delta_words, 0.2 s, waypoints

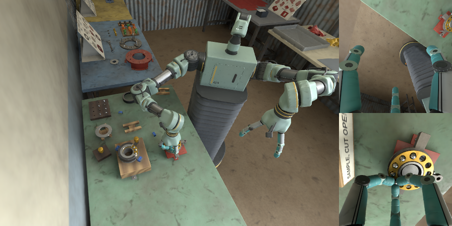R 66 872 505, 0 100 0, 99 0 10, 6, tips 0 -12 132, 10 5 132, -9 5 132. L 420 597 414, 0 100 0, -99 0 15, 142, tips 0 82 147, 71 -41 147, -71 -41 147. Base. Camera 928, 6 75 65, 100 -7 0

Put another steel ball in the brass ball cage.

R right 0 tipaway 0 close 6t500502498i497498498m503498498 L away 1 tipaway 0 B500500500
